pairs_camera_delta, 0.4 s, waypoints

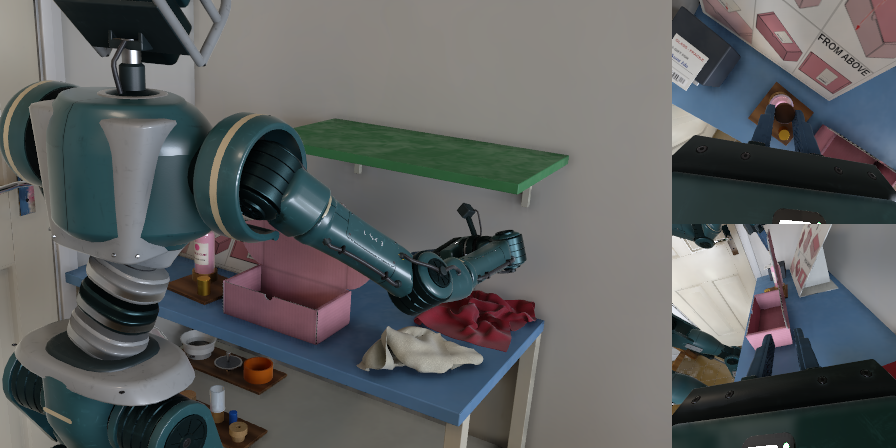R 156 73 1525, -81 12 58, 54 -25 80, 28. L -317 -52 1778, 2 79 61, 98 11 -18, 26. Base. Camera 726, 5 -95 -31

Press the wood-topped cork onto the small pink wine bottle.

R: position x=+0 y=+0 z=+0 | L: position x=+0 y=+4 z=+1 grip=+21
